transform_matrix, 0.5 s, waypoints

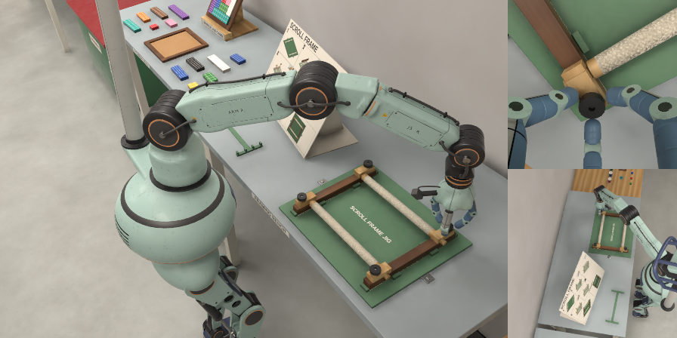R 471 -491 66, 0 0 -100, 88 48 0, 33, tips 0 -24 146, 21 12 146, -21 13 147. Base. Camera -298 -1018 1047, 33 67 -66, 86 -51 -10
matrix: -0.484 0.875 0.001 0.471 0.875 0.484 0.000 -0.491 -0.001 0.001 -1.000 0.066; gripper: 0.033; thumb: 0.000 -0.024 0.146; index: 0.021 0.012 0.146; middle: -0.021 0.013 0.147
base: 0.000 0.000 0.000

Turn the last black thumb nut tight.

matrix: -0.994 0.111 0.001 0.471 0.111 0.994 0.002 -0.491 0.000 0.002 -1.000 0.064; gripper: 0.028; thumb: 0.000 -0.021 0.146; index: 0.017 0.010 0.145; middle: -0.018 0.011 0.146
